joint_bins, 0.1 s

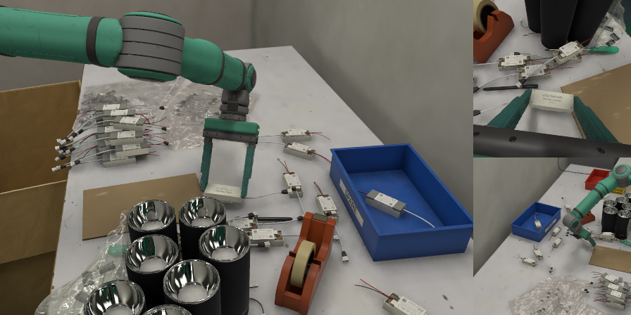R joints 81 90 -119 87 88 -97 -5, 347 -462 815, -57 -12 -81, -20 98 0, 88. Camera -429 -851 1486, 76 35 -56, 42 -91 0

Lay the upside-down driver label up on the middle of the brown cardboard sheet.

134 130 131 138 125 136 121 168
